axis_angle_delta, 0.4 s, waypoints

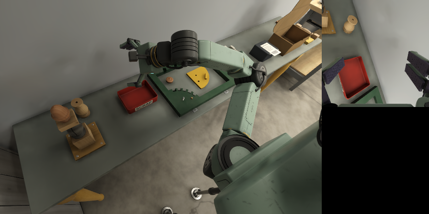R 670 140 281, 64 44 -63, 76 -26 59, 120. Base. Camera 258 264 690, 43 -31 -85, -48 -87 8

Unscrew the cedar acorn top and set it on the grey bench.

position: 1.2 11.0 4.1; rotation: 0.96 -0.07 -0.28 29.1
base: 0.0 0.0 0.0
